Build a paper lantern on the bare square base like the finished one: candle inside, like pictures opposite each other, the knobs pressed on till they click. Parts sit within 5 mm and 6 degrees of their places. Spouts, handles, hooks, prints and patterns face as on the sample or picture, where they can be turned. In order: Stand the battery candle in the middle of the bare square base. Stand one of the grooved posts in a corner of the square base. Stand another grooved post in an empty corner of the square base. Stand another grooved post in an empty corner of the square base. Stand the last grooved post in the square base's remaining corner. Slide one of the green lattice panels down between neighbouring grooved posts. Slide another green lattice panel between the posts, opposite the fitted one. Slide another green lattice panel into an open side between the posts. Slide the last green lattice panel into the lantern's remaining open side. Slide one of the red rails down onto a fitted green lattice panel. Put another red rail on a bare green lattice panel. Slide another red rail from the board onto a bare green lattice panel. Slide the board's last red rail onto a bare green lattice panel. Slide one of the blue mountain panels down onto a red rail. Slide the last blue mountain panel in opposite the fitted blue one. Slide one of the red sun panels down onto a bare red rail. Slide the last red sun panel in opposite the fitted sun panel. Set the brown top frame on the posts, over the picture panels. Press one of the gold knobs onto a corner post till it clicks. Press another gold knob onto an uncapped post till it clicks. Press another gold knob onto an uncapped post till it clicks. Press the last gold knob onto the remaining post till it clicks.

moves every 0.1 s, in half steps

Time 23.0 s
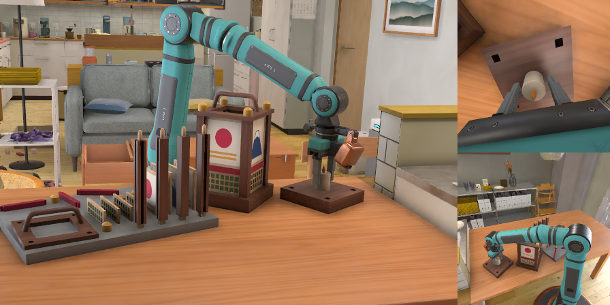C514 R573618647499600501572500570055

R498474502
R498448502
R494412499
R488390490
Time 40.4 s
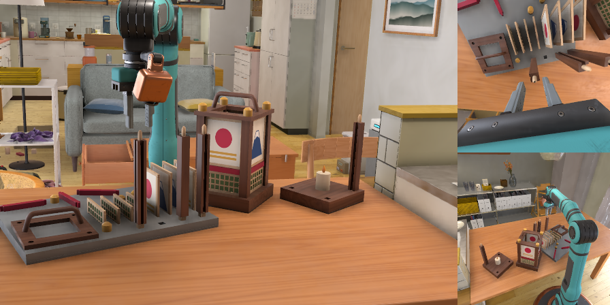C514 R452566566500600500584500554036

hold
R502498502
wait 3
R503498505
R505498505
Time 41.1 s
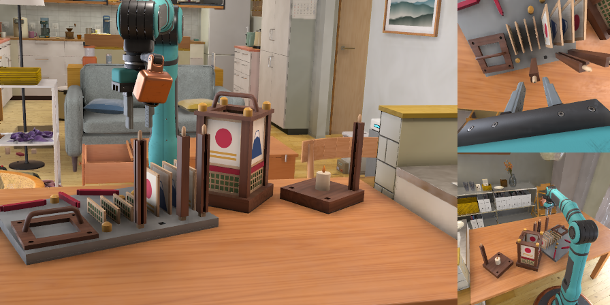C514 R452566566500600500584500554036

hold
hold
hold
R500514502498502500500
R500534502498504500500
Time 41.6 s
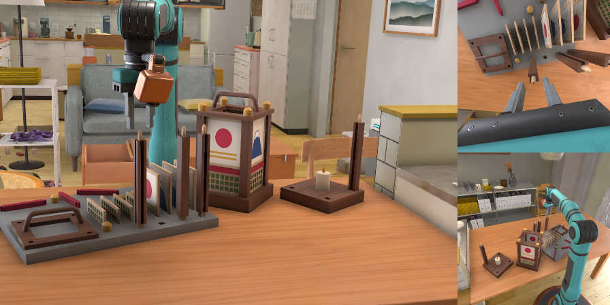C514 R453567566500600500584500554036

R500554502
R499564504
R501560504
R501550504
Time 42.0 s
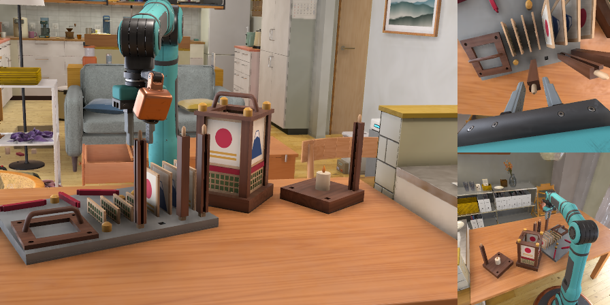C514 R452577566500600500585500552036

R502530502
hold
hold
hold
hold
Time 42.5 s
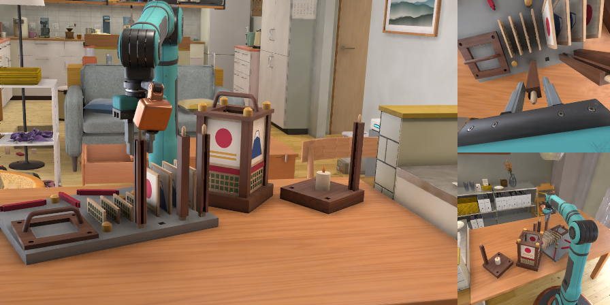C514 R452581566500600500585500552036

R502498502500500500464
hold
hold
hold
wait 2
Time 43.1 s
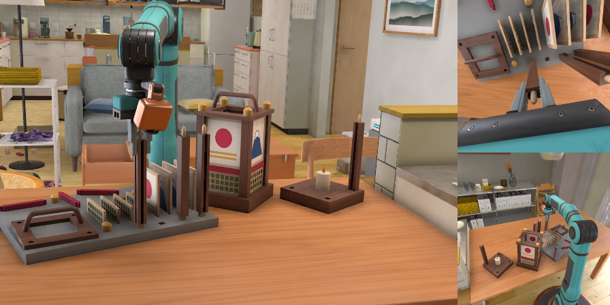C514 R452581566500600500585500552022

R500474502
R506450503
R528428503
R558424504500498500500
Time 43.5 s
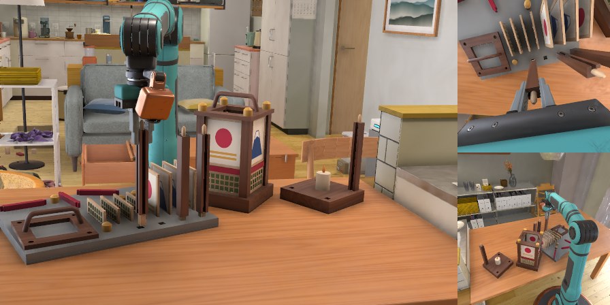C514 R455574566500600500585500552022

R593442504500496500500
R619466506
R634486509500494500500
R638492513
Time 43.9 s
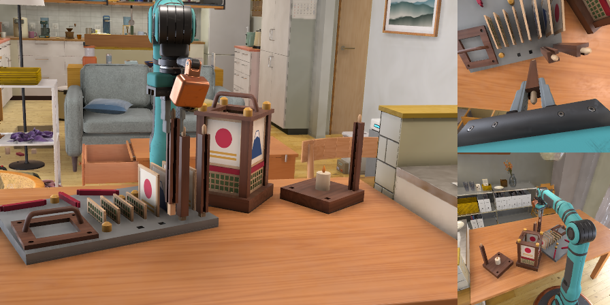C514 R474568567499600500584501555022

R638494526500494498500
R633496541500494498500
R626496560500494498500
R617494575500494498500
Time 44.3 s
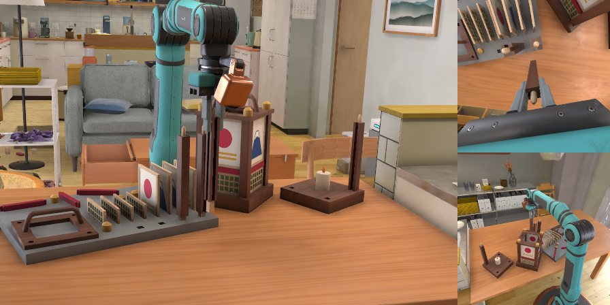C514 R496568573500600500582500557022

R606494591
R598494602500496498500
R591496609500494500500
R586494612
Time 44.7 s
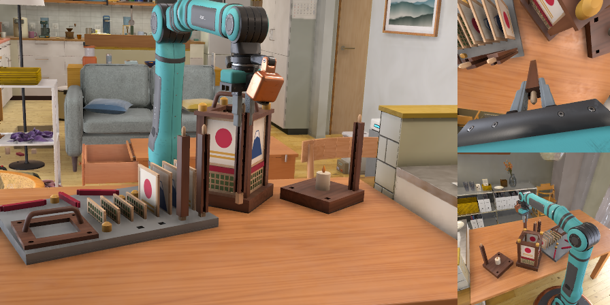C514 R513567590500600500580501560022

R584494614500494500500
R582494615500494498500
R582494613
R582496613500496498500
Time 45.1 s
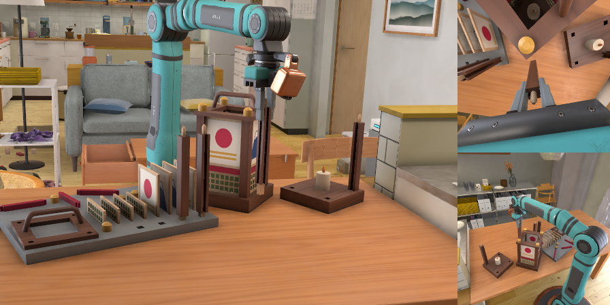C514 R527566608500600499578501562022

R582496613500496498500
R582494615500494498500
R582494615
R582494613502494498500
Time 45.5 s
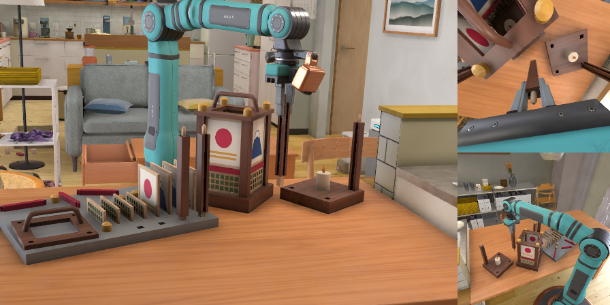C514 R541566627500600499576501564022

R582496613
R582496613502494500500
R582496613
R582494613500494498500
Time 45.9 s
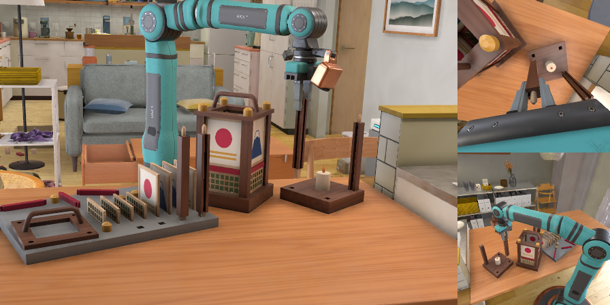C514 R555566645499600499574501567022

R582494613500494498500
R580496611
R574508602500496498500
R562522586
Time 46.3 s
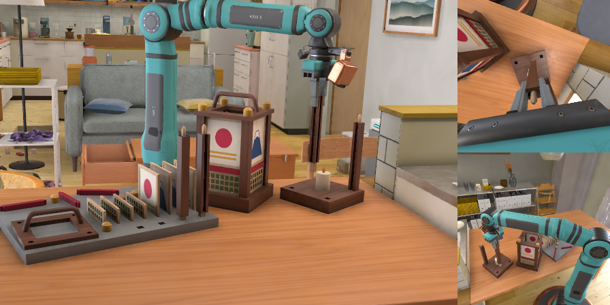C514 R569566663500600499573501569022

R542536560502498498500
R523540534502498500500
R508530514
hold
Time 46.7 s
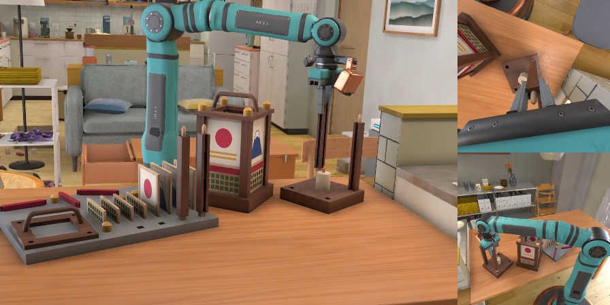C514 R573572669500600500572500570022

R498504502
hold
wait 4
R494496499
hold
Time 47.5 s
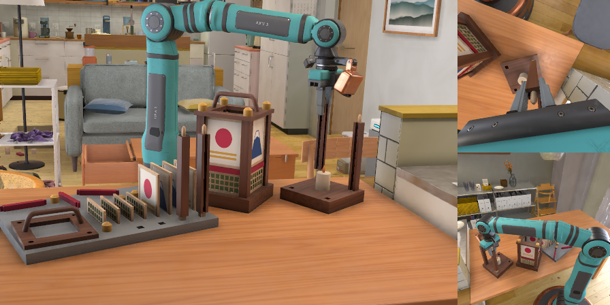C514 R573572669500600500572500570022

hold
hold
R496498501
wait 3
R498502500
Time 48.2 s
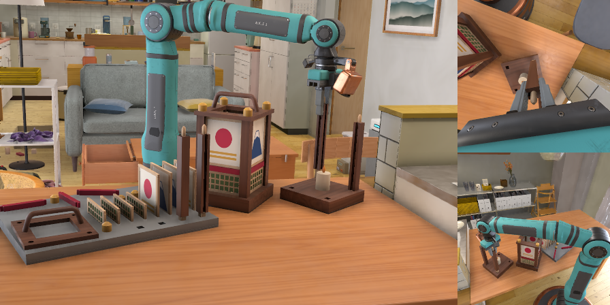C514 R573572669500600500572500570022

R498508500
R498512502
R498512502
R498510502498500498500
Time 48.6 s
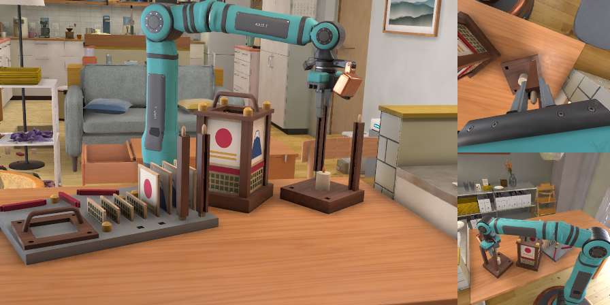C514 R573574669500600500572500570022

R498512502
R498514500
R498516500500500500500
R498516500
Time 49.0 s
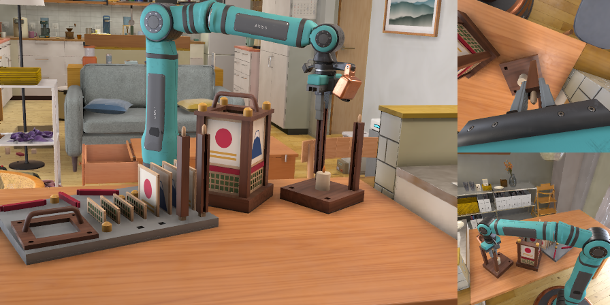C514 R573576669501600499572500570022

R498516500
R498514502
R498516502
R498516502
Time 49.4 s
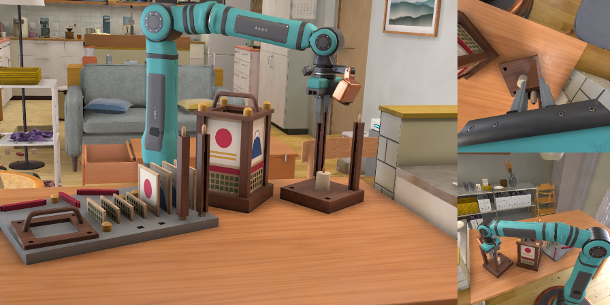C514 R573579669501600500572500570022

R498516500
R498516500
R498516500
R498516502
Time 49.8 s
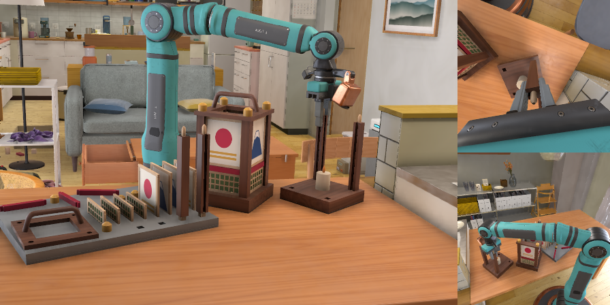C514 R573581669501600500572500570022

R498514502
hold
hold
R498506500
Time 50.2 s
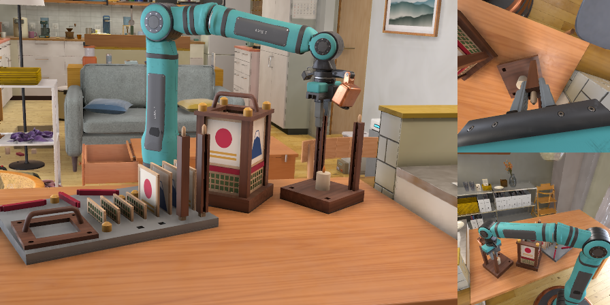C514 R573581669501600499572500570022

R498502500500500500514
R498500502
hold
hold
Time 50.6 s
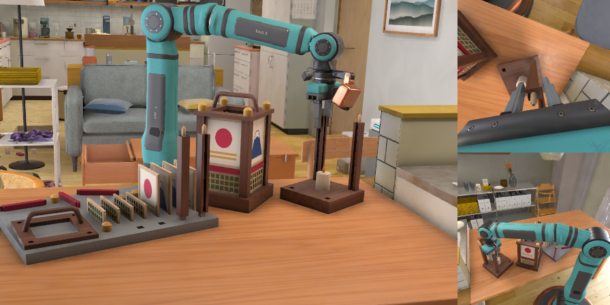C514 R573582669501600499572500570036

hold
R498496500
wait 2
R498474502
R496446499
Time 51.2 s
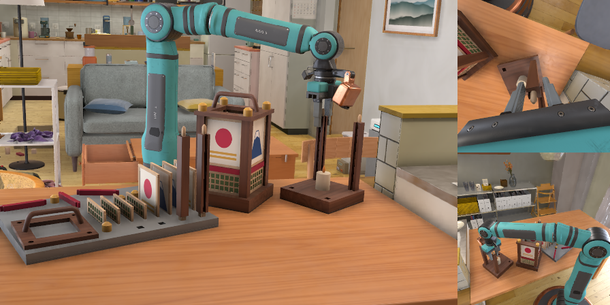C514 R573580669501600499572500570036

R492410497
R486392485
R465406457500502500500
R442434425500504500500
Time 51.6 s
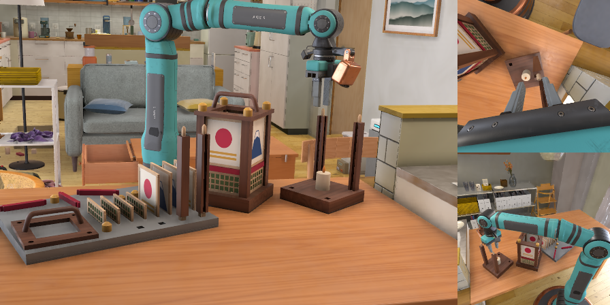C514 R570564665501600499572500569036

R422466399
R414482388500504502500
R410490385500504502500
R410494385500506502500
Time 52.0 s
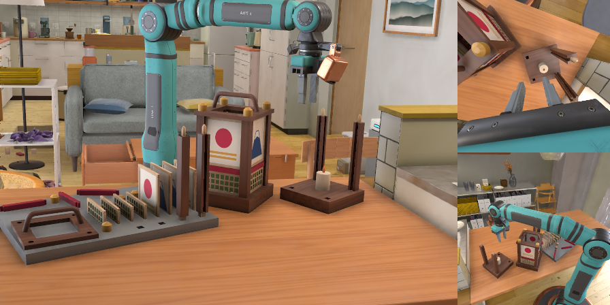C514 R556561647501600500574500567036

R408494387500506500500
R405496388500506500500
R401494392
R397496393498504502500
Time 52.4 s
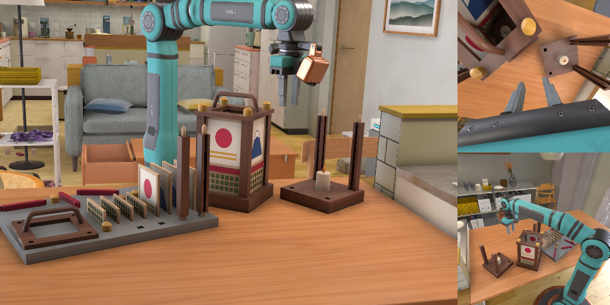C514 R541561628501600501576499565036

R394496397498506502500
R391496400
R388496406500506502500
R384494409
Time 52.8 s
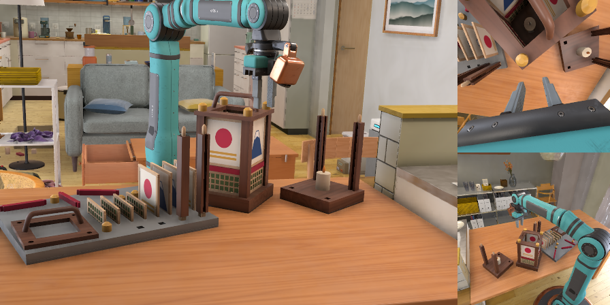C514 R523560612501600501578499563036

R381494413498504502500
R378494416498504502500
R376496420498506502500
R375496424500506502500
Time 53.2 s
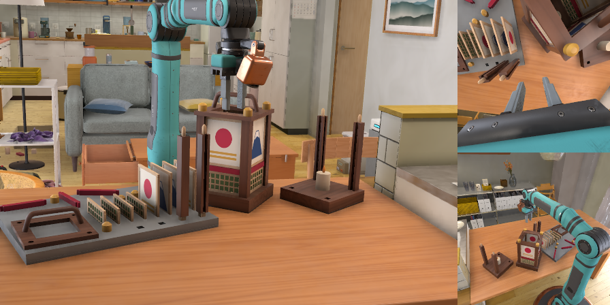C514 R503559598501600500580499560036

R375496424500506502500
R377498426
R386508432500504502500
R400520442
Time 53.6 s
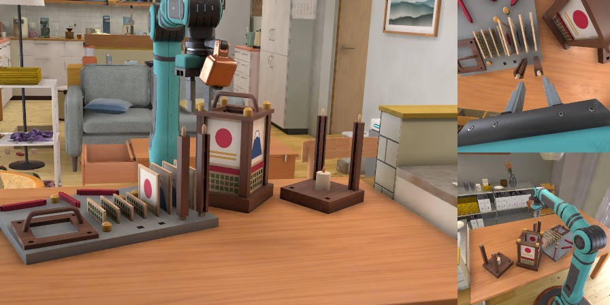C514 R483560585501600501581499558036

R432534460
R459542479498502502500
R483532493
R494518499
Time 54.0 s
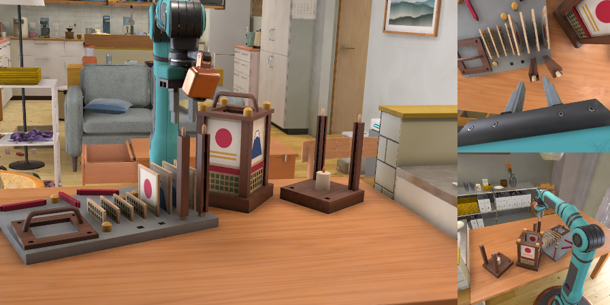C514 R476566581500600500582500557036

hold
hold
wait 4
R503498505
hold
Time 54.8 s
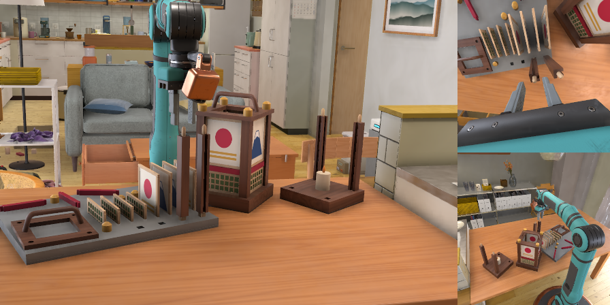C514 R476566581500600500582500557036

hold
hold
hold
R500514502
R500534502500498500500
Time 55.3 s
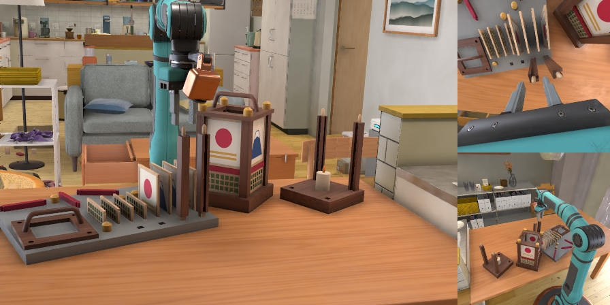C514 R476567581500600500582500557036

R500554502
R500564502
R500562502
R500552502
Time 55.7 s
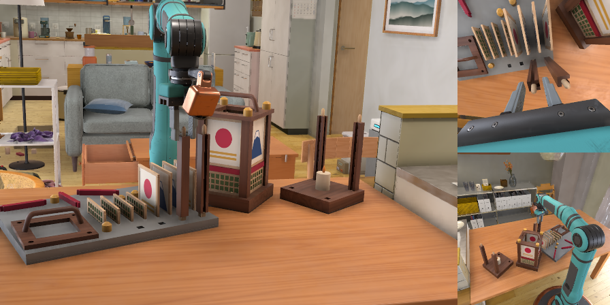C514 R476577581500600500581500558036

R500532502
hold
hold
hold
hold
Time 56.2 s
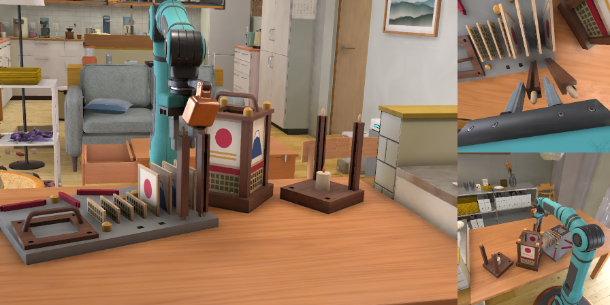C514 R476581581500600500581500558036

R502498502500500500464
hold
hold
hold
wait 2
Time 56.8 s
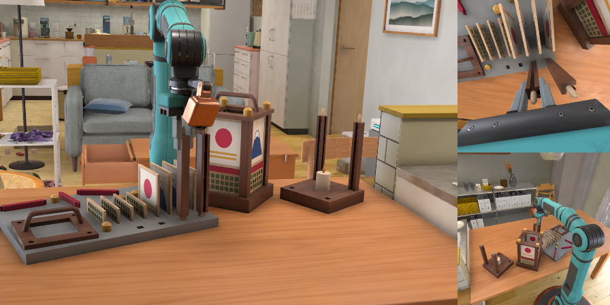C514 R476581581500600500581500558022

R500472502
R504448499
R525428484
R552426468500498500500
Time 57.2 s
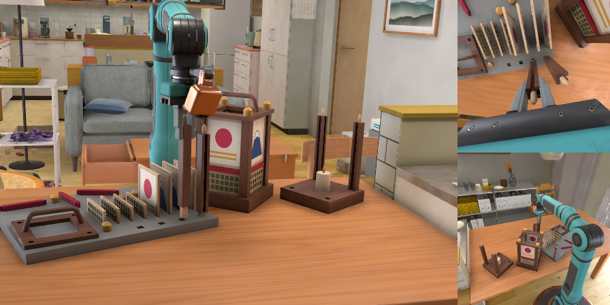C514 R478573580500600500581500558022

R587446456500496500500
R611466458500494500500
R626484485500494500500
R633490519500494500500
